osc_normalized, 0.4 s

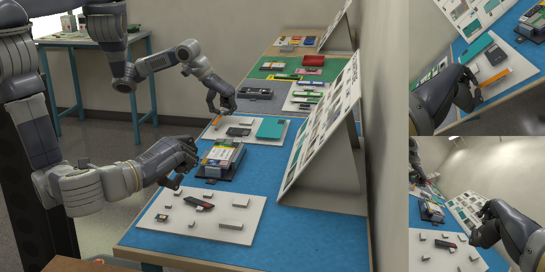R 477 -210 121, 43 64 -64, 36 53 77, 18, tips 17 24 107, 17 70 108, 6 44 74, -10 40 66, -22 39 59. L 400 324 28, 0 0 -100, -100 0 0, 2, tips 18 -34 106, 19 -57 108, 7 -44 65, -10 -41 58, -21 -40 53. Base. Camera 749 -922 528, -29 87 -40, 95 30 -4

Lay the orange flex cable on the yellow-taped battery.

[0.000, 0.000, 0.000, 0.000, 0.000, 0.000, 0.62, 0.000, 0.000, 0.000, 0.000, 0.000, 0.000, 0.000, 0.000, 0.000, 0.000, 0.000, 0.000, 0.000, 0.000, 0.000, 0.007, -0.027, 0.118, 0.000, 0.000, 0.000, 1.00, 0.000, 0.000, 0.000, 0.000, 0.000, 0.000, 0.000, 0.000, 0.000, 0.000, 0.000, 0.000, 0.003, -0.002, 0.006, 0.000, 0.000, 0.000]
